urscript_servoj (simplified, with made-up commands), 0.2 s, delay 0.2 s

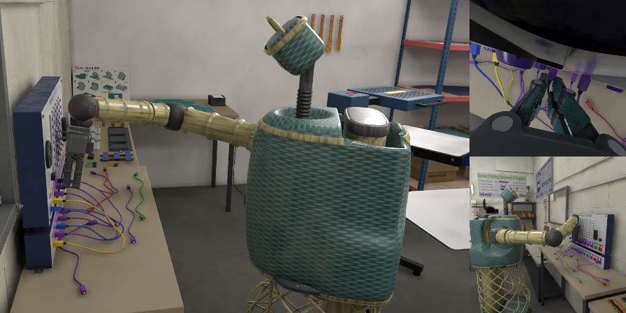R joints 92 25 102 99 -85 -86 50, 733 95 166, 6 28 -96, 42 -88 -23, 12. Torso joints 547. Base. Camera 46 1353 694, 14 -95 -30, -99 -16 5
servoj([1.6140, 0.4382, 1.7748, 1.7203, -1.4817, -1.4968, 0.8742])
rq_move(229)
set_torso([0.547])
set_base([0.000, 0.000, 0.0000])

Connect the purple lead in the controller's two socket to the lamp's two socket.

servoj([1.6146, 0.4390, 1.7750, 1.7214, -1.4808, -1.4970, 0.8747])
rq_move(201)
set_base([0.000, 0.000, 0.0001])
